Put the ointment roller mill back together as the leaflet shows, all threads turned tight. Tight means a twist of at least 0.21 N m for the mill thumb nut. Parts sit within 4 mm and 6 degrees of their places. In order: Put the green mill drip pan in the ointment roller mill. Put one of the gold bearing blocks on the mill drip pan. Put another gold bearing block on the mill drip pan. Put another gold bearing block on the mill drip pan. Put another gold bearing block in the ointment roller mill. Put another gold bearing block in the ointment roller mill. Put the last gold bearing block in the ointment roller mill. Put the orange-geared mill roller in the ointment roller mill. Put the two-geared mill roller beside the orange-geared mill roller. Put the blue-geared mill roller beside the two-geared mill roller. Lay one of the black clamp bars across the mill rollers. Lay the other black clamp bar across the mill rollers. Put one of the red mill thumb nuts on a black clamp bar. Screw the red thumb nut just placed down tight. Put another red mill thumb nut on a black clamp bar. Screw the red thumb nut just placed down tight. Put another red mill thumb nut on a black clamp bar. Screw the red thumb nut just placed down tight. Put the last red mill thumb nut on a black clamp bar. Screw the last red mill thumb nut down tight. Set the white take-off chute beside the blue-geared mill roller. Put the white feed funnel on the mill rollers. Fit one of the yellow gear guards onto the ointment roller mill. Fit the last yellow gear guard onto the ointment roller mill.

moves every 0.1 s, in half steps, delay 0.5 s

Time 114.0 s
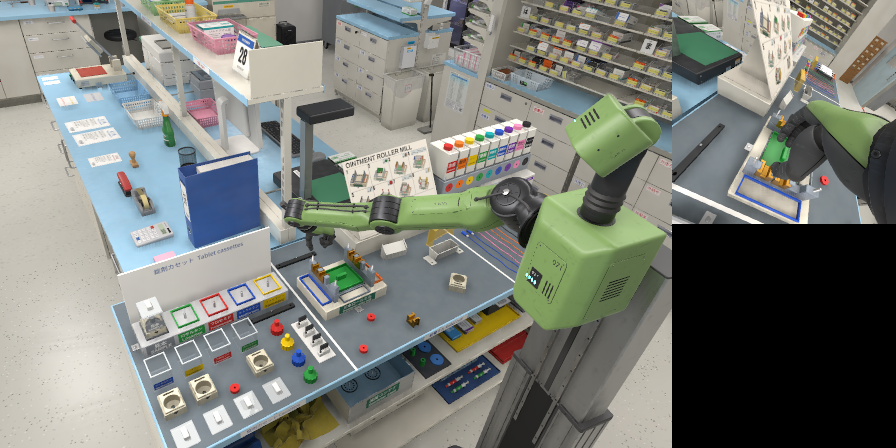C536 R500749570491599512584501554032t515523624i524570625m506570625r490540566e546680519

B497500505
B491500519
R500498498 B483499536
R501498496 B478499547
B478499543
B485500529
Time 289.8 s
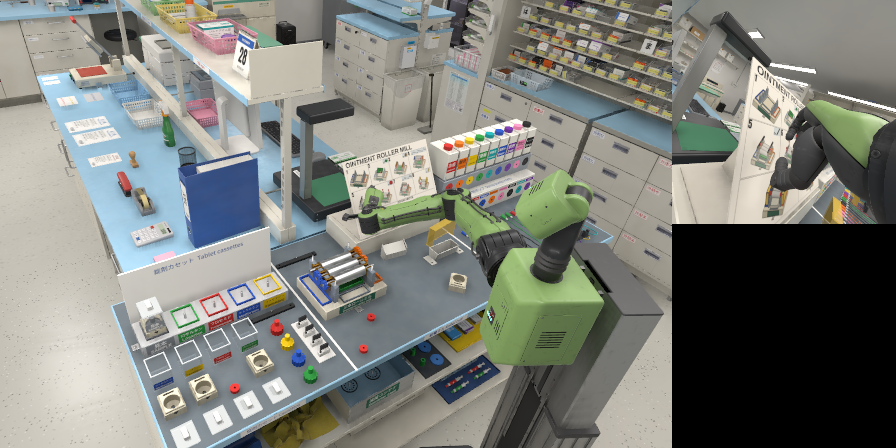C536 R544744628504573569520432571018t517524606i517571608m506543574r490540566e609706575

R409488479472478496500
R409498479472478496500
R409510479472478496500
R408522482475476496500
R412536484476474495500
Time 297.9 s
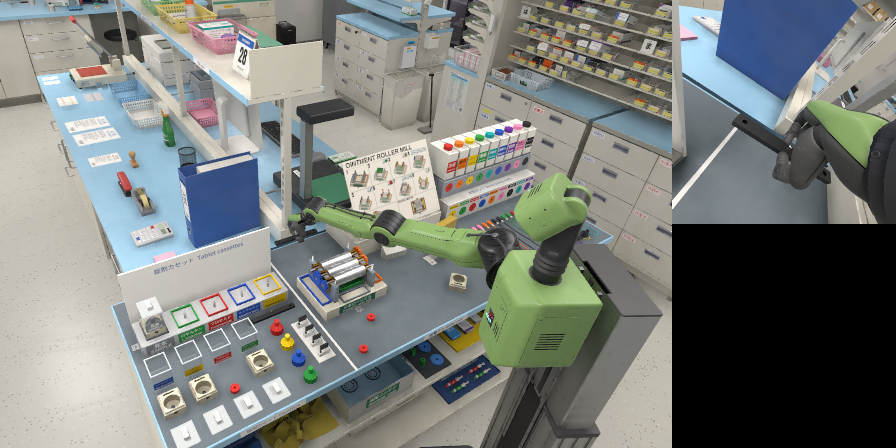C536 R479771608498600503446497584006t518531607i518560609m506544563r490542556e552710544

R501454497e500454500
R502458499e500454500
R502468499e499458498
R502480499e500474500
hold
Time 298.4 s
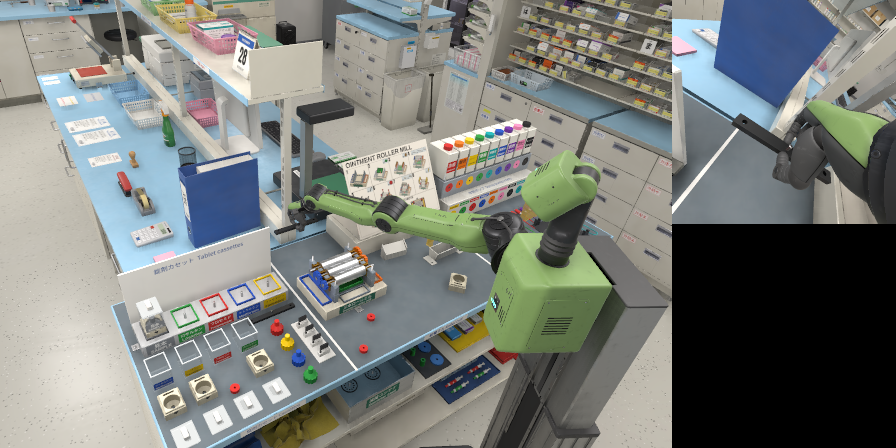C536 R479758608498600503446497584006t518531607i518560609m506544563r490542556e552695544

hold
hold
hold
hold
R502500508506502503500
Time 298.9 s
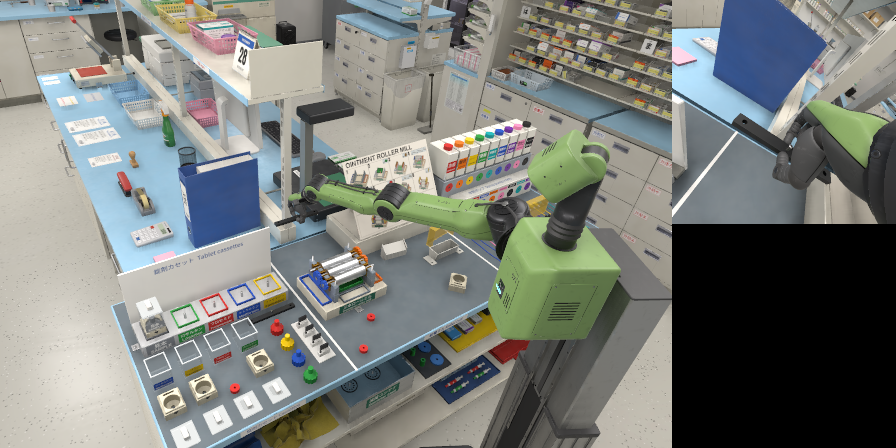C536 R480751608498600503446496584006t518531607i518560609m506544563r490542556e552687544

R504506514513502506500
R510512517519502509500
R518512515521502513500t499505497i502492496m500501500r500501500
R528512500524498516500
R535510484522492517500
R541510462520484518500
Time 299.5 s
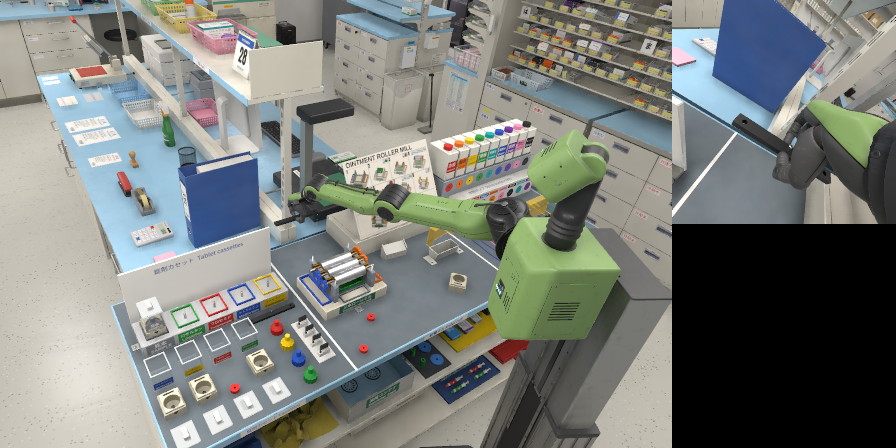C536 R479751609497600504446495584006t518531607i518560609m506544563r490542556e553689544

R545506450518478519500
R553506436513474518500
R556508430508468514500
R556510430504464511500
R550510436500462507500
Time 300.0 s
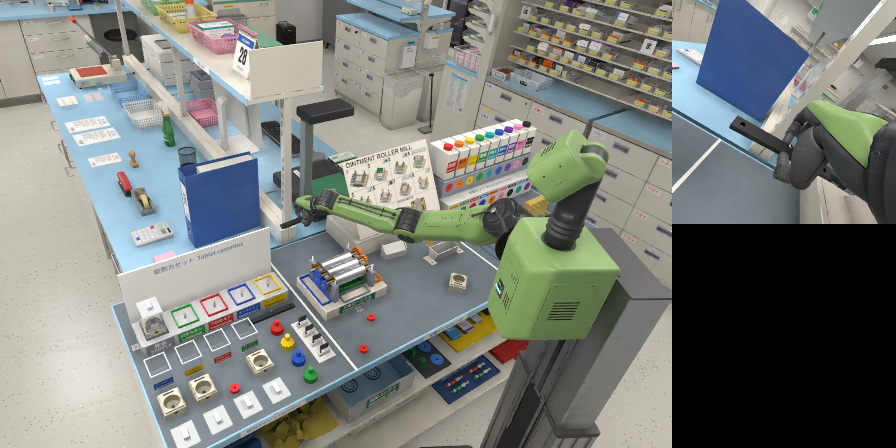C536 R486755610483595525447470579006t517532607i519560609m506545563r490543556e579715551

R543512447496462505500
R538510459496462500500
R535508473494462497500
R529504483494462494500
R526500496496464493500
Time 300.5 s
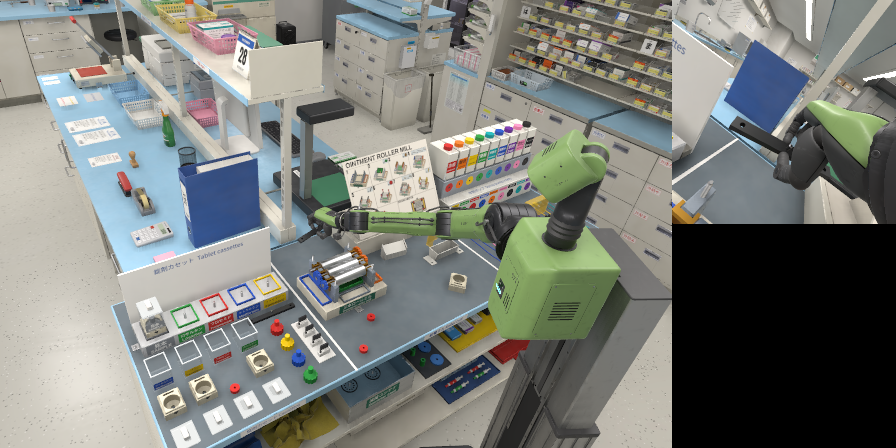C536 R499756594464589526433456559006t517532607i519560609m506545563r490543556e609711563

R522494506495464491500
R521490513497464490500
R523488519498464489500
R524486521498464489500
R527482522498464489500
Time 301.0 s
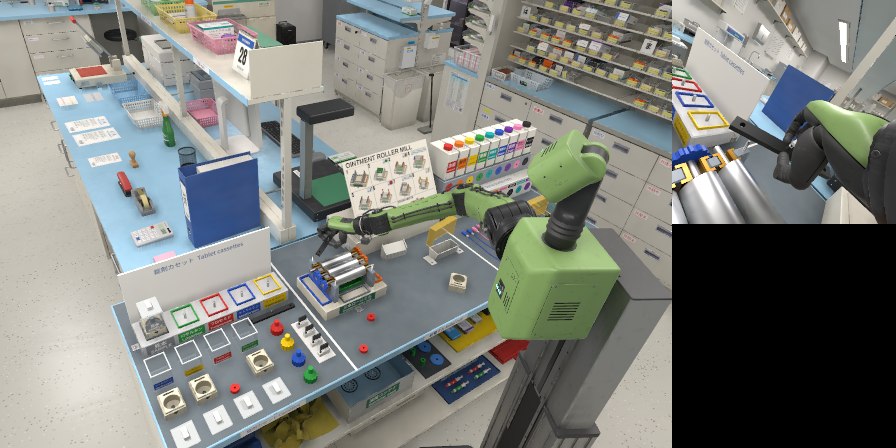C536 R508758585459591508416459534006t517532607i519560609m506545563r490543556e616693573

R529482518499466487500
R534482515499466487500
R537484508499466487500
R539486503499464487500
R541492495501464486500
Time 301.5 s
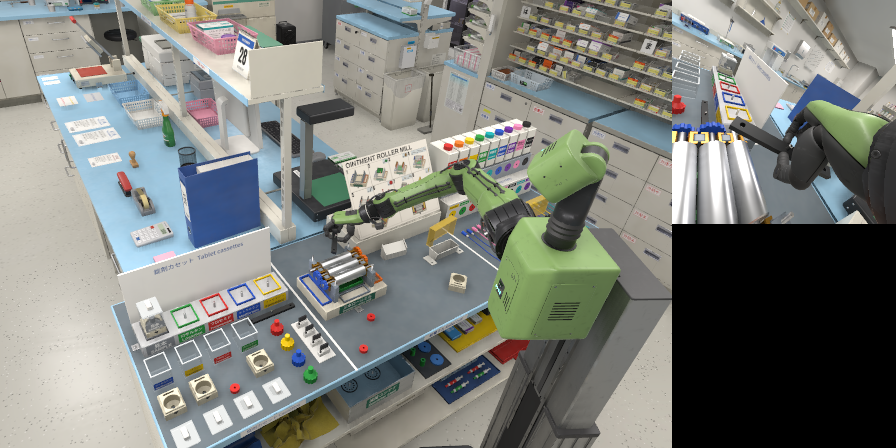C536 R514756589467594493406467505006t517532607i519560609m506545563r490543556e611678576

R541498487502466487500
R539504479502466487500
R537508476504466486500
R530512473506470487500
R523516472506474490500
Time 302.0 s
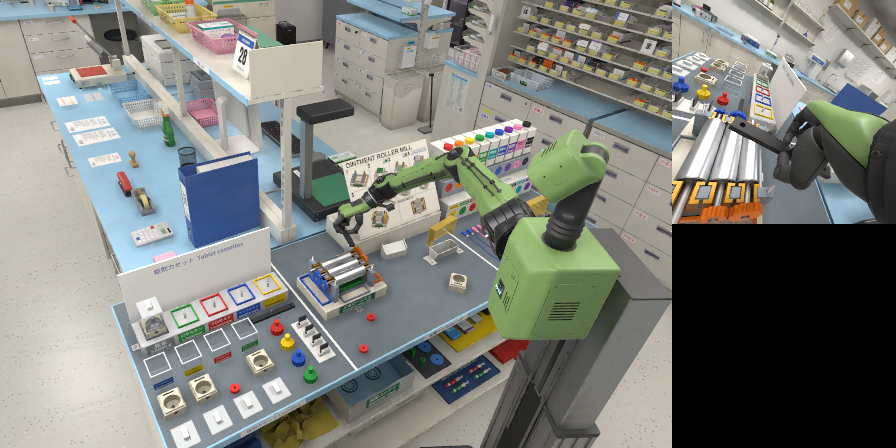C536 R524752591482597485406479475006t517532607i519560609m506545563r490543556e605669577

R515516475505478493500
R511512480504484495500
R506506487
Rt501505497
hold
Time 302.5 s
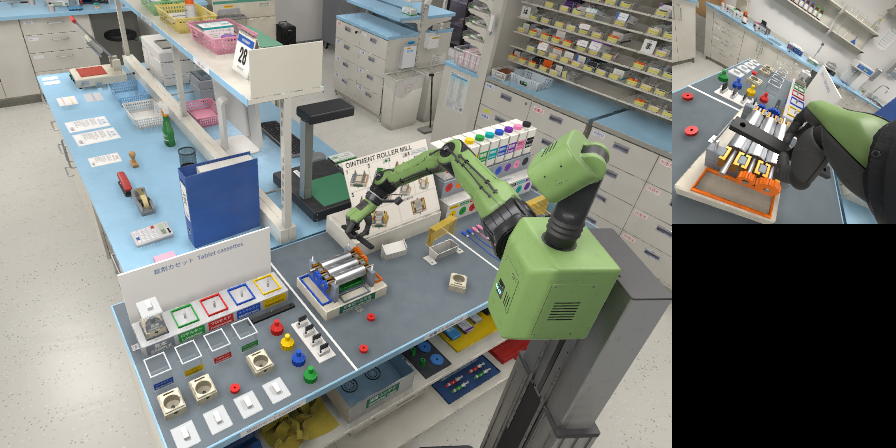C536 R534754587497599485414489450006t517532607i519560609m506545563r490543556e600665576

R500498500
hold
R500490500e500492500
R500482500e500482500
R501480497e500484500
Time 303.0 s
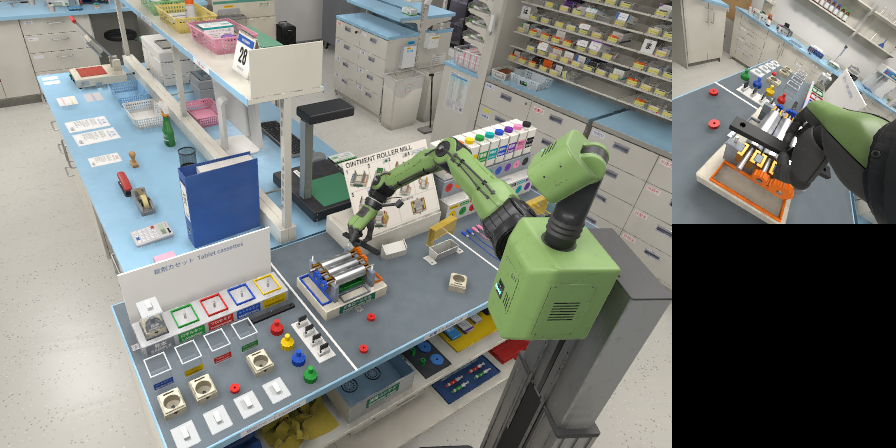C536 R537757582502599487421494439006t517532607i519560609m506545563r490543556e597664575

R501490497e500492500
hold
hold
hold
hold
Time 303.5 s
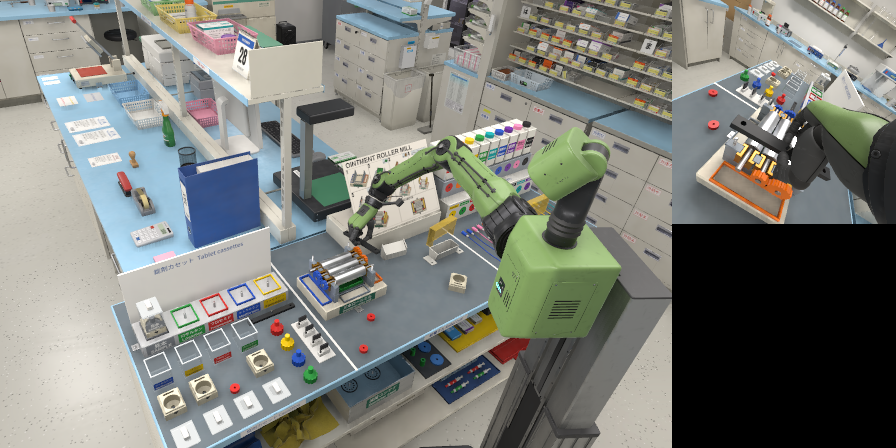C536 R537755583502599488420494440006t518532607i519560609m506545563r490543556e597661575

R502506496499506498500
R504518495501512497500
R504534495507514500500
R502542496514514504500
R501536495514510504500
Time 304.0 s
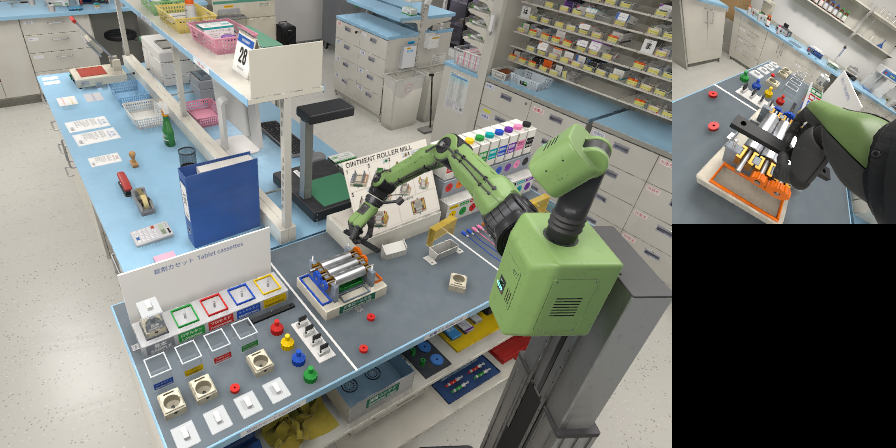C536 R537755583502599487420494440006t518532607i519560609m506545563r490543556e597661575

R501524497511508503500
R499512498
hold
R500500500
hold
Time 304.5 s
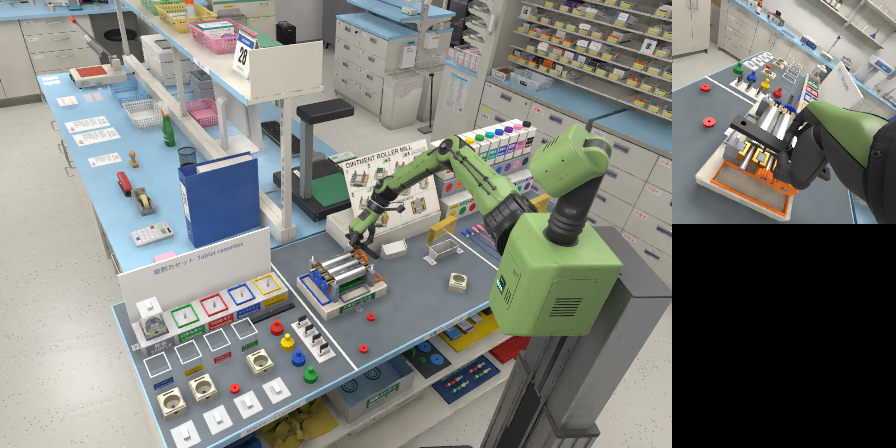C536 R537761582501600492415497447006t518532607i519560609m506545563r490543556e600663576

hold
hold
R499500498
R499504498
hold
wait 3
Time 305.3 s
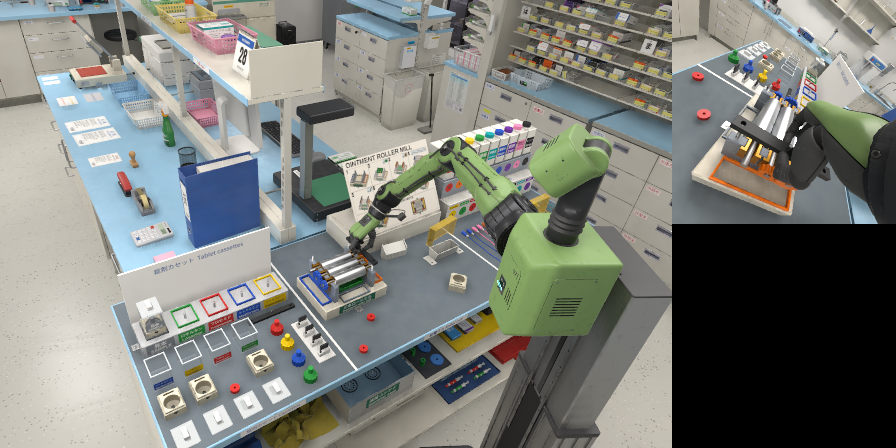C536 R537764582499600497413498450006t518532607i519560609m506545563r490543556e601664576

R500498500501498502500
R499496503502496503500
R499496503502496503500
hold
hold
hold
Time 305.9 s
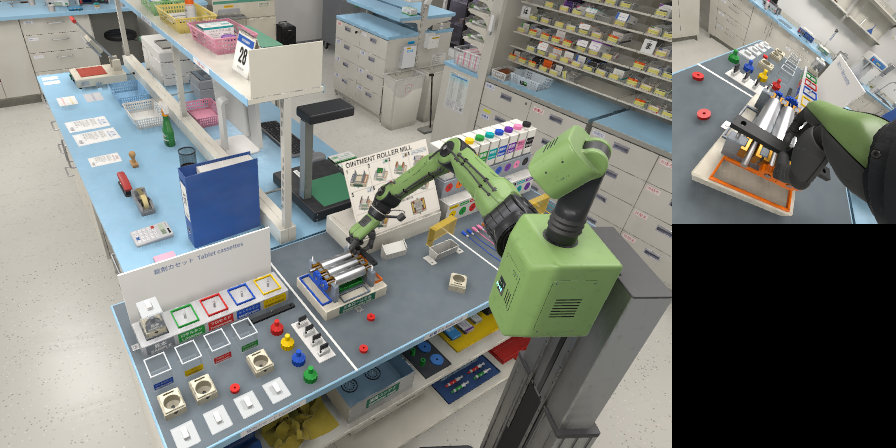C536 R537765582499600497414498450006t518532607i519560609m506545563r490543556e601665576

hold
R498498497
hold
hold
R499500498
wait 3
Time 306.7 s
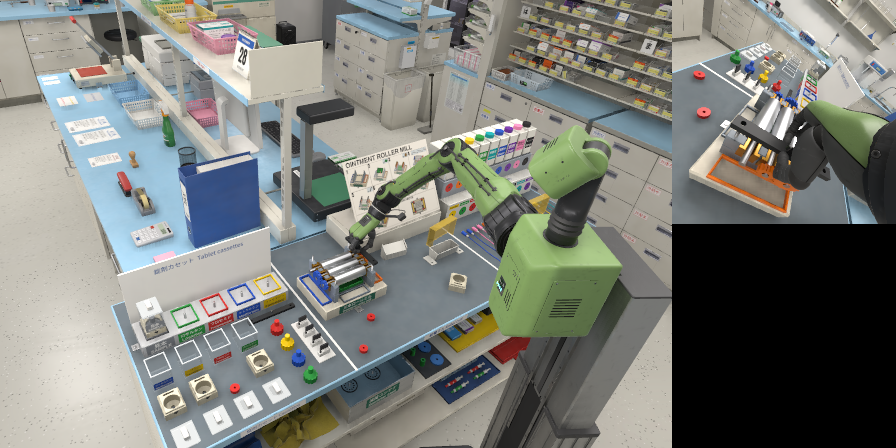C536 R537764582498600497415497448006t518532607i519560609m506545563r490543556e601665576

R500502500
R500510500e497512499
R500518500e497520499
R500518500e497518499
hold
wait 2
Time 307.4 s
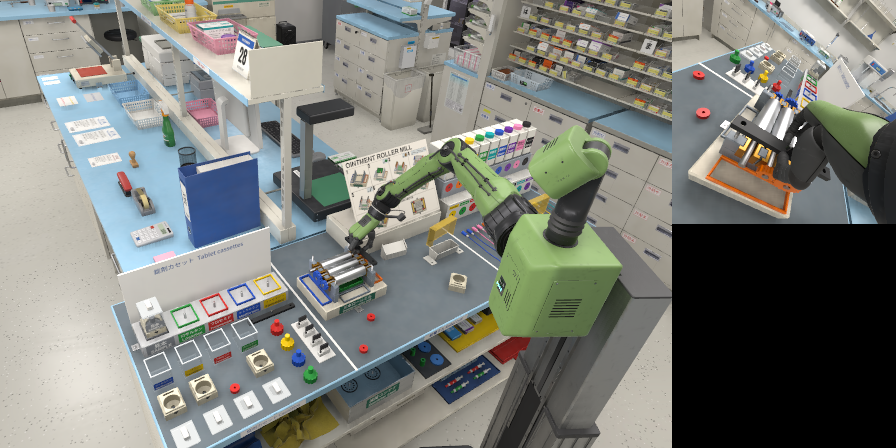C536 R537765582498600498415497448006t518532607i519560609m506545563r490543556e601665576

Rt502505497
hold
R500502500
R500512500e500512500
R499520498e497522499
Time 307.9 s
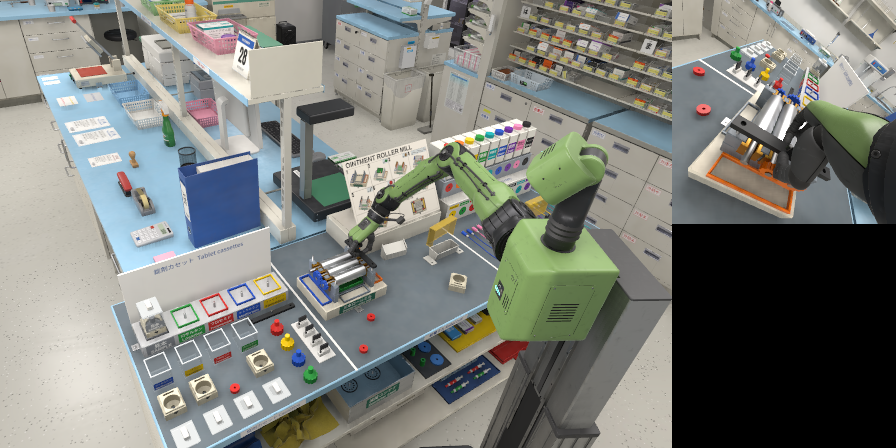C536 R537768582498600498415497448006t518532607i519560609m506545563r490543556e601668576

R500522500e497522499
hold
R500502500
hold
hold
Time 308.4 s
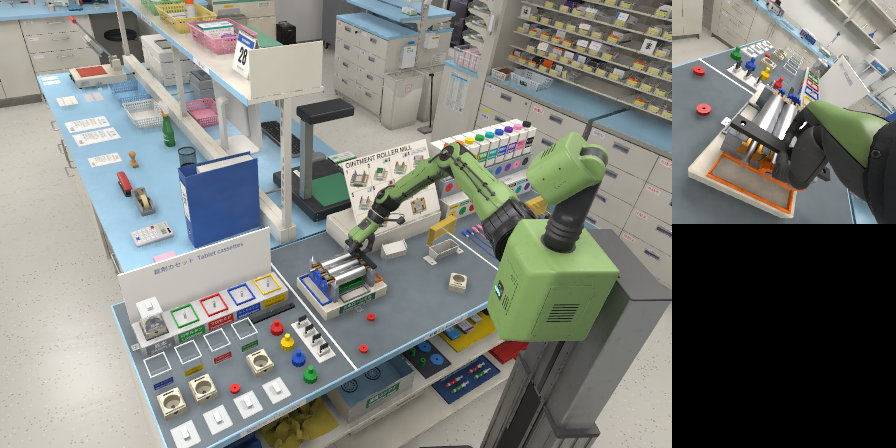C536 R537769582498600498415497448006t519532607i519560609m506545563r490543556e601670576

R500500500
hold
hold
hold
R500500500500500500500
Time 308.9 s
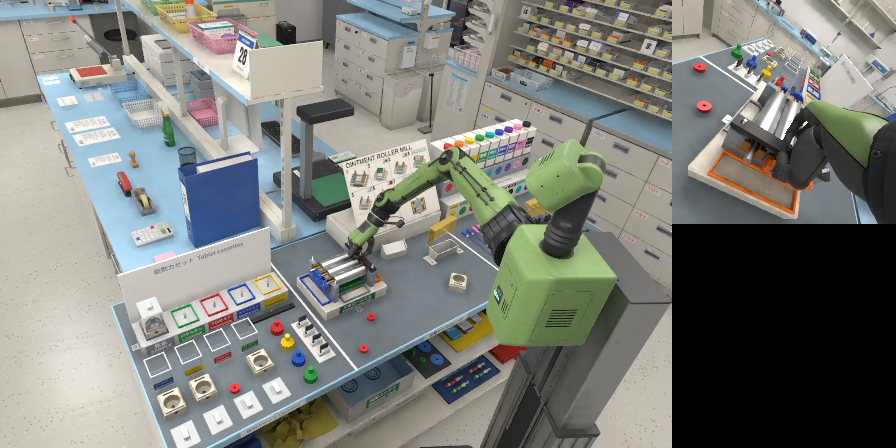C536 R537771582497600498415497448006t519531607i519560608m506545563r490543556e601672576

hold
hold
hold
hold
hold
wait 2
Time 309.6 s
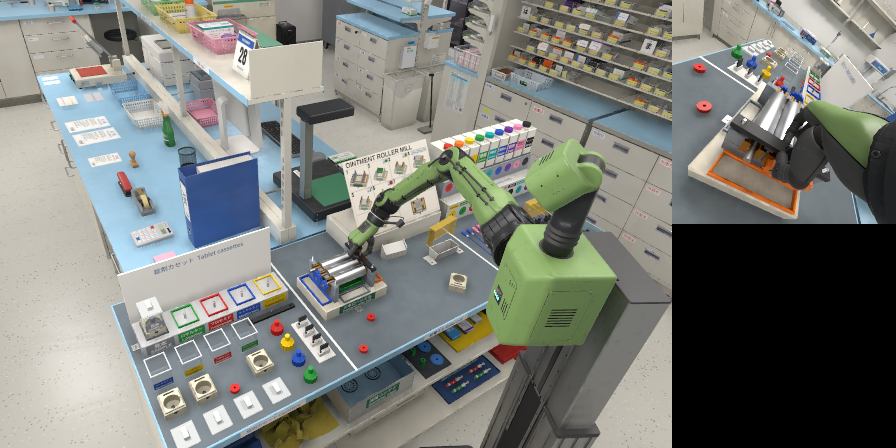C536 R537771582498600497415496448006t519531607i519560608m506545563r490543556e601672576

hold
Rt500503499i500496498
Rt500499500i500499500
Rt500498500i500502500
Rt500497500i500503500
Rt500496501i500505500
Rt500497500
Rt500499499
Rt500501499i500502500
hold
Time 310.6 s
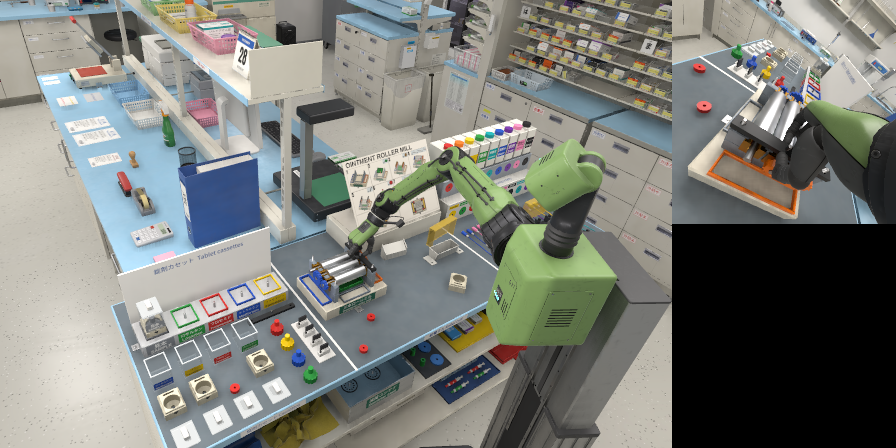C536 R537771582497600497415496448008t519530607i519560608m506545563r490543556e601672576

Ri500502500
Ri500501501
hold
hold
R500490500496498498500i499500501
R499480503492496498500
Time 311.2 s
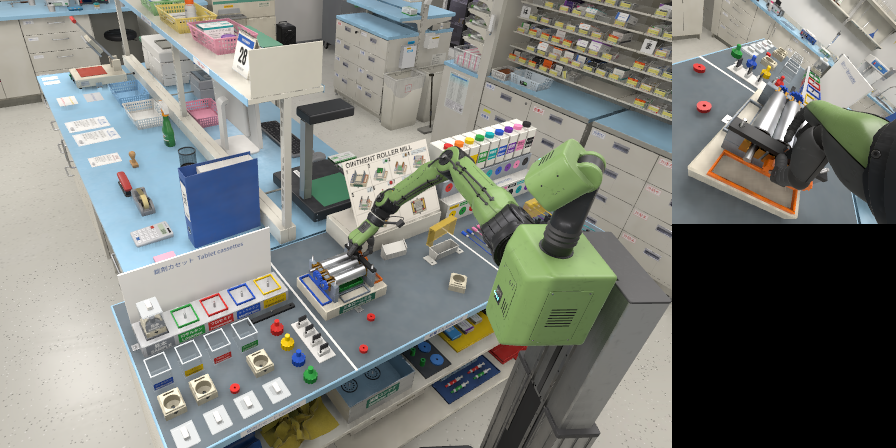C536 R537771582498600497415496448013t519528607i519566608m506545563r490543556e601672576

R498466504486492496500i499501500m500499504r500499503
R499456503484490496500t499500500i499500499m500499506r500499505
R499456503484492496500r500499505
R501464502488494495500m500500506r500499505
R500480500494496497500m500500505r500499505
Rm500499505r500499504
